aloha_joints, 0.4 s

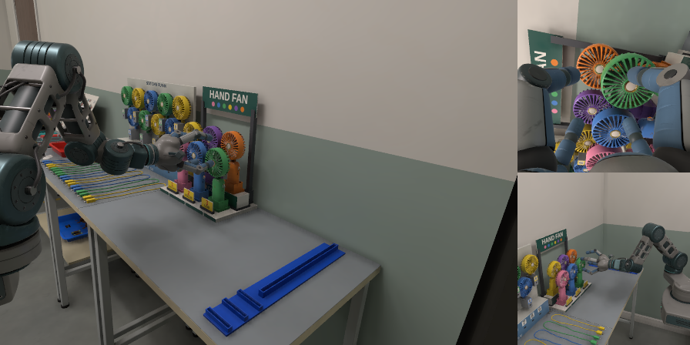R joints 60 -105 38 120 67 -39 -87, 672 28 223, 100 0 -5, -4 56 -82, 89, tips 0 -54 158, 54 0 157, 0 55 158, -55 0 158. Torso joints 552. Base. Camera 91 -762 464, 70 65 -30, 69 -72 7
[1.048, -1.838, 0.668, 2.099, 1.170, -0.686, -1.511, 0.56, 0.000, -0.054, 0.158, 0.054, 0.000, 0.157, 0.000, 0.055, 0.158, -0.055, 0.000, 0.158, 0.552, 0.000, 0.000, 0.000]

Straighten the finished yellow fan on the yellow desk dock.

[0.737, -1.548, 0.276, 1.857, 0.765, -0.051, -2.077, 0.34, 0.000, -0.034, 0.158, 0.036, 0.000, 0.158, 0.000, 0.036, 0.158, -0.036, 0.000, 0.158, 0.550, 0.000, 0.000, 0.000]
